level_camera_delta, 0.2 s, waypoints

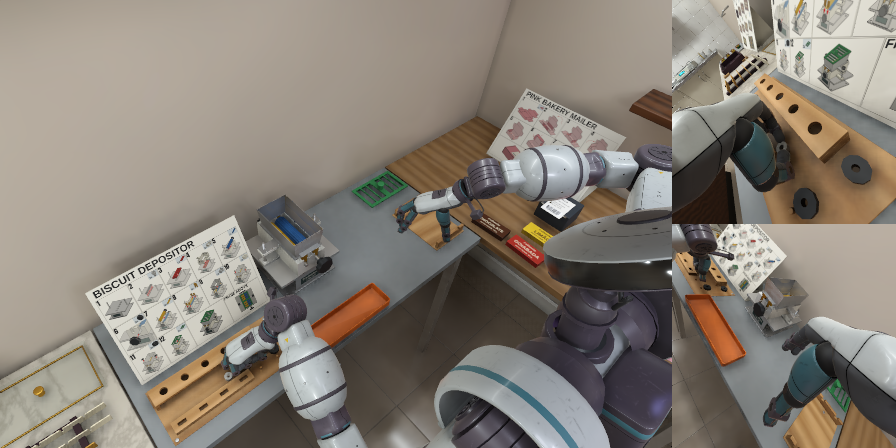R 297 967 891, 1 100 0, -94 0 33, 113, tips 21 -9 153, 33 123 156, 9 125 155. L -198 1197 577, 0 100 -1, 90 0 44, 6, tips 25 -38 133, 27 -75 135, 9 -54 88. Base. Camera 2052, 3 73 68, 100 -4 0

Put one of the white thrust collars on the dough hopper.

R500500500500499500500t500500499i501502498m500500500 L502426508500500500494t500497500i500503499m500500495 B500500500
